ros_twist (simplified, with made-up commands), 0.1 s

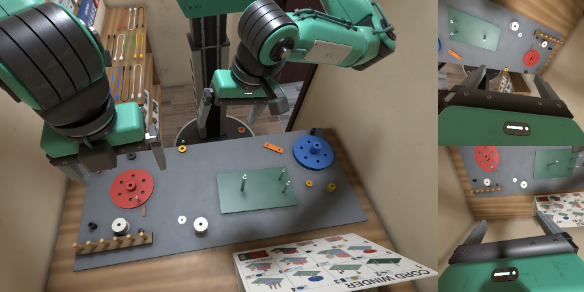R 666 -302 511, 0 0 -100, -1 100 0, 110. L 553 -97 446, -5 -25 -97, 5 -97 25, 110. Base. Camera 878 -198 851, -54 14 -83, 24 97 0

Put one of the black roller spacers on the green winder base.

right_twist: {linear: {x: 0.000, y: 0.000, z: 0.000}, angular: {x: 0.00, y: 0.00, z: 0.00}}
right_gripper: {position: 0.110}
left_twist: {linear: {x: -0.026, y: 0.020, z: -0.109}, angular: {x: -0.29, y: 0.10, z: 0.33}}
left_gripper: {position: 0.110}
cmd_vel: {linear: {x: 0.000, y: 0.000}, angular: {z: 0.00}}
